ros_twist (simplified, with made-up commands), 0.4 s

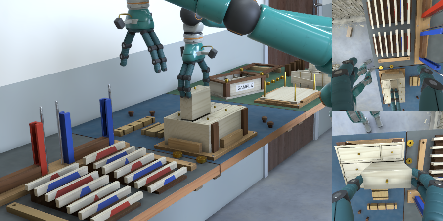R 559 93 197, -2 -1 -100, 26 96 -1, 102, tips 0 -62 146, 12 58 147, -12 57 147. L 621 364 328, 0 0 -100, 91 -41 0, 126, tips 0 75 145, 12 -74 147, -12 -74 147. Base. Camera 24 1688 598, 36 -89 -27, -93 -36 -5

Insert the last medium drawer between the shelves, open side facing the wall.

right_twist: {linear: {x: -0.001, y: -0.001, z: -0.023}, angular: {x: -0.01, y: 0.00, z: 0.00}}
right_gripper: {position: 0.087}
right_thumb: {thumb_x: 0.000, thumb_y: 0.000, thumb_z: 0.000}
right_index: {index_x: 0.000, index_y: 0.000, index_z: 0.000}
right_middle: {middle_x: 0.000, middle_y: 0.000, middle_z: 0.000}
left_twist: {linear: {x: 0.000, y: 0.000, z: 0.000}, angular: {x: 0.00, y: 0.00, z: 0.00}}
left_gripper: {position: 0.126}
left_thumb: {thumb_x: 0.000, thumb_y: 0.000, thumb_z: 0.000}
left_index: {index_x: 0.000, index_y: 0.000, index_z: 0.000}
left_middle: {middle_x: 0.000, middle_y: 0.000, middle_z: 0.000}
cmd_vel: {linear: {x: 0.000, y: 0.000}, angular: {z: 0.000}}
